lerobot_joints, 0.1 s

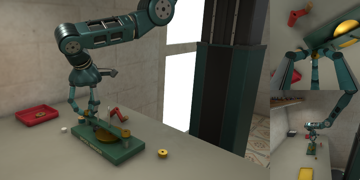R joints 8 21 60 -32 -105 -54, 433 -109 75, 0 -1 -100, 72 69 0, 20, tips 0 -18 152, 16 9 152, -16 9 152. Torso joints 834. Base. Camera 628 484 340, -51 -80 -31, -84 54 0
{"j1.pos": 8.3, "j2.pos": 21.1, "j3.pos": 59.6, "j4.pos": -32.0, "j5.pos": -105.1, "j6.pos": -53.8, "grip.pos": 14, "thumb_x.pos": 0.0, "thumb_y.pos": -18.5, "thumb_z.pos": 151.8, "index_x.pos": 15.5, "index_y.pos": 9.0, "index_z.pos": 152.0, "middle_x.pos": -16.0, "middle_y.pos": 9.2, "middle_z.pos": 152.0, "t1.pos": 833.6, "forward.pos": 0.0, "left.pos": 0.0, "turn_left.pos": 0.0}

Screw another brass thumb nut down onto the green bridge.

{"j1.pos": 10.5, "j2.pos": 25.0, "j3.pos": 53.1, "j4.pos": -24.7, "j5.pos": -110.2, "j6.pos": -39.4, "grip.pos": 3, "thumb_x.pos": 0.0, "thumb_y.pos": -10.8, "thumb_z.pos": 148.7, "index_x.pos": 5.5, "index_y.pos": 2.9, "index_z.pos": 146.8, "middle_x.pos": -5.3, "middle_y.pos": 3.4, "middle_z.pos": 147.1, "t1.pos": 833.6, "forward.pos": 0.0, "left.pos": 0.0, "turn_left.pos": 0.0}
